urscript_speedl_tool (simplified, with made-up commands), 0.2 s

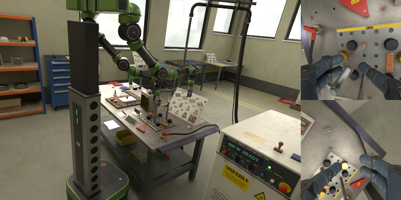R 397 524 1546, -4 96 -28, -14 -29 -95, 30, tips 0 -24 145, 12 23 146, -12 23 147. L 125 659 1592, 14 95 -27, -41 30 86, 26, tips 0 22 145, 12 -21 147, -12 -21 146. Base. Camera 1617, 4 36 93, 100 -10 0

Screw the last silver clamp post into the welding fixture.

right: speedl(in_tool([0.000, 0.000, 0.000, 0.00, 0.00, 0.00]), a=5)
right: rq_move(194)
right: set_thumb([0.000, 0.000, 0.000])
right: set_index([0.000, 0.000, 0.000])
right: set_middle([0.000, 0.000, 0.000])
left: speedl(in_tool([0.005, -0.001, 0.002, 0.00, -0.60, -1.99]), a=5)
left: rq_move(202)
left: set_thumb([0.000, 0.000, 0.000])
left: set_index([0.000, 0.000, 0.000])
left: set_middle([0.000, 0.000, 0.000])
set_base([0.000, 0.000, 0.00])
